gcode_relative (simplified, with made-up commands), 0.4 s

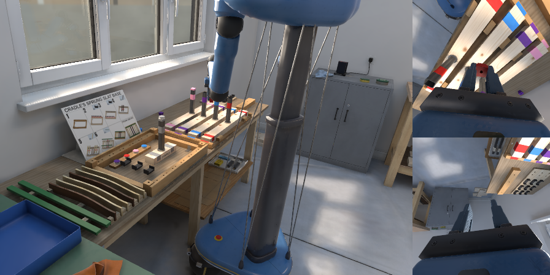R 386 -473 363, 44 -38 -81, 65 76 0, 44. L 476 6 216, 1 -1 -100, 51 86 -1, 25. Base. Camera -1047 1047 790, 76 -51 -41, -53 -84 7

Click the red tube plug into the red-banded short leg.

T2 G91 G1 X2.1 Y-99.6 Z28.7 A0.8 B0.0 C-19.4 S0.0
